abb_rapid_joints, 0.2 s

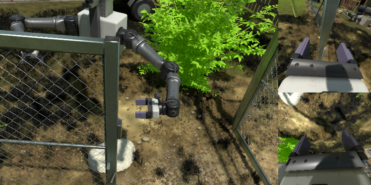R joints 85 70 -84 126 -83 104 -145, 365 -340 1044, -22 -9 -97, 37 -93 0, 94. L joints 69 66 -62 55 -17 82 -87, 583 511 1149, 37 -92 -9, -93 -37 0, 80. Torso joints 353. Camera 1387 775 1965, -73 -24 -64, -37 93 7
T_ROB_R: MoveAbsJ [84.9,70.0,-83.8,126.2,-82.7,103.6,-144.8], vmax, fine, tool0;
T_ROB_R: g_MoveTo 94.0;
T_ROB_L: MoveAbsJ [69.1,66.2,-62.5,55.0,-17.2,81.8,-87.1], vmax, fine, tool0;
T_ROB_L: g_MoveTo 80.0;
Set_torso [353.0];

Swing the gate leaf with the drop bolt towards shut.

T_ROB_R: MoveAbsJ [84.8,69.9,-83.8,126.3,-82.6,103.6,-144.6], vmax, fine, tool0;
T_ROB_L: MoveAbsJ [69.0,66.3,-62.5,55.0,-17.2,81.8,-87.1], vmax, fine, tool0;
